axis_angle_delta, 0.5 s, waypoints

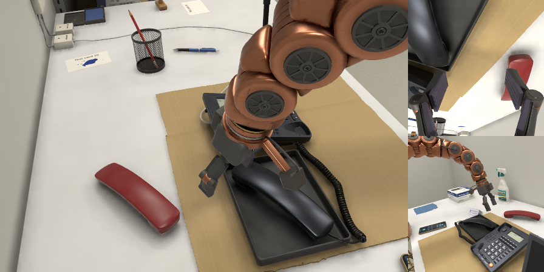R 627 -218 106, 15 -27 -95, 86 51 -1, 77. Camera 741 195 556, -15 -74 -65, -97 23 -5

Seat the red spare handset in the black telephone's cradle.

position: 12.2 -2.6 -3.7; rotation: -0.38 -0.51 0.77 4.1
